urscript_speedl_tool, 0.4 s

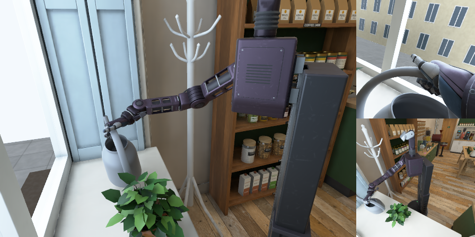R -277 393 738, -15 79 -60, -84 -42 -35, 0, tips 58 79 67, 17 32 57, 5 33 54, -8 31 50, -18 32 51. Camera 657, -1 37 93, 100 2 0

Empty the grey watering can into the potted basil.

speedl(in_tool([0.006, 0.006, -0.012, 0.00, 0.00, 0.00]), a=5)
rq_move(255)
set_thumb([-0.004, 0.003, -0.001])
set_index([0.001, -0.001, 0.000])
set_middle([-0.002, 0.004, -0.002])
set_ring([-0.001, 0.002, -0.006])
set_little([0.000, 0.000, 0.000])
